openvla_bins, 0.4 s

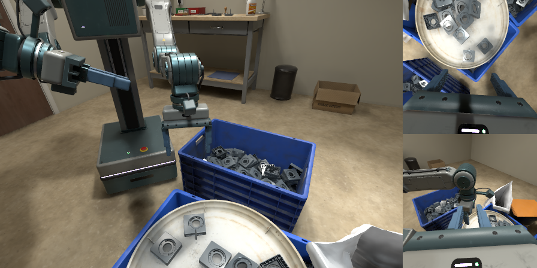R -161 -105 407, 86 16 49, 41 37 -84, 29. L -36 42 544, 3 91 42, -99 7 -7, 96. Camera 983, -2 -84 -54

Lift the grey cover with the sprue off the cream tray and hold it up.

129 154 145 128 128 128 67 129 154 145 128 128 128 222
